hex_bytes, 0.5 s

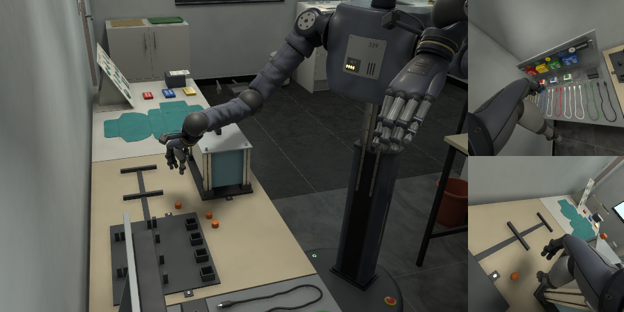R -184 701 1198, 0 100 0, -61 0 79, 33, tips 14 23 124, 24 71 126, 6 71 125, -10 40 66, -22 40 59. L 291 313 669, 0 100 0, 70 0 71, 96, tips 15 12 123, 21 -106 124, 4 -106 125, -13 -107 122, -28 -104 102. Base. Camera 1638, 0 48 88, 100 -1 0

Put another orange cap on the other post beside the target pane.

9086C4C167FA813938A93800800800800800800800800800800800800800800800800800800800800800000800800800800800800800800800800800800800800800800800800
